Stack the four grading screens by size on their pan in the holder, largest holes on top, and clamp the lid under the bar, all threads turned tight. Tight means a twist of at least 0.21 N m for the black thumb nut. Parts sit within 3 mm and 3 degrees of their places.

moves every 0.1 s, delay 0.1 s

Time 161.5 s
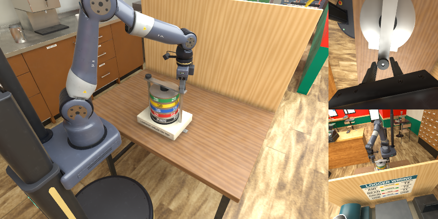C539 R524621438501600500500500600039e455524408

R500500500501444500500
R500500499500447500500
R499499499500456500500
R499499500500468500461
R499500500500483500500
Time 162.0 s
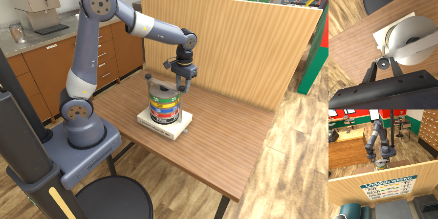C539 R524621438500600501420500560038e455524407

R500500500
R500500499500499500500
hold
hold
R500500499500521500500
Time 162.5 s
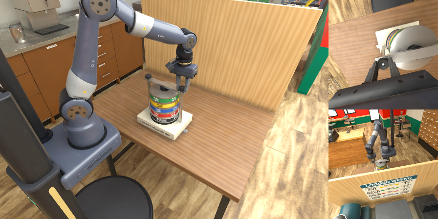C539 R524621438500600501414500552030e455524407

R501500499500541500500
R500500499500549500500
R500500499499549500500
R500500499499549500500
R500500499499549500500
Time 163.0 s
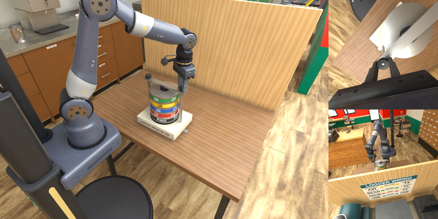C539 R524621438501600501474499596030e455524407

R500500499499549500500
R500500499499549500500
R500500500499549500500
R500500500499549500500
R500500500499546500500
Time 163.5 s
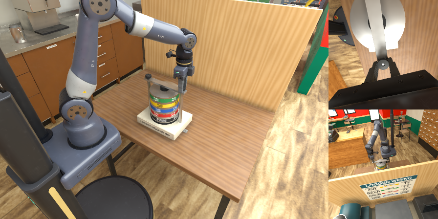C539 R524621438501600501560499580030e455524407

R500500500499543500500
R500500500499540500500
R501500500499535501500
R501500500499529501500
R501500500499523500500
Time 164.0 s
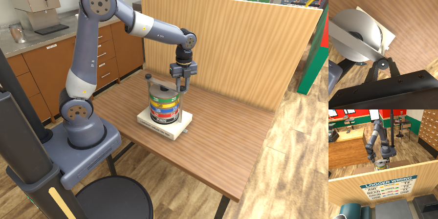C539 R524621437501600500598500519030e455525408

R501500500500514500500
hold
hold
R501500500500502500500
R501500500500504500500
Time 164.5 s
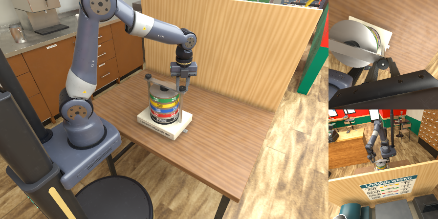C539 R524622437500600500600500503030e455525408

R501500500500509500500
R501500500500513500500
R501500500500510500500
hold
hold
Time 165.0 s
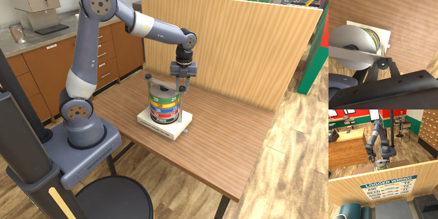C539 R524622437500600499599500490030e455525408

R500500500500500500500
hold
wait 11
R500500500500500500515
R500500500500500500514
hold
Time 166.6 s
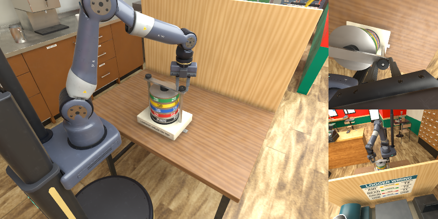C539 R524622438500600499599500490042e455525408

hold
R499494499500501500500
R500485500500502500500
R501474500
R501465500
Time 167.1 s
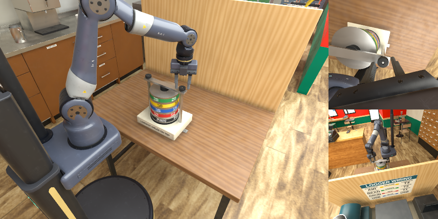C539 R524616438500600499599500488044e453524407

R500464499
R500471500
R500482500
R499492500
hold
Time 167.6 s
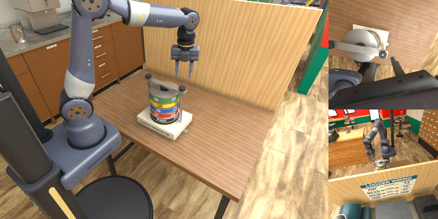C539 R524603438500600499599500488044e450522405

hold
hold
R500499499
hold
hold
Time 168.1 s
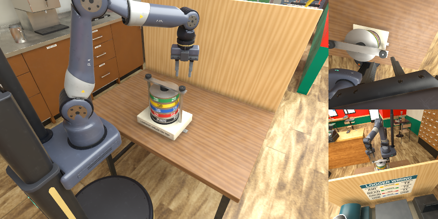C539 R524603438500600499599500488044e450522405

R500500500
hold
hold
hold
hold
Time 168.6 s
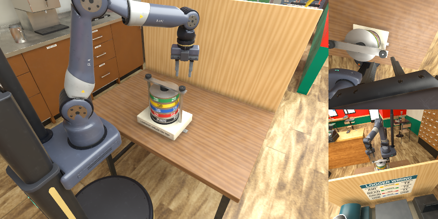C539 R524603438500600499599500488044e450522405

done
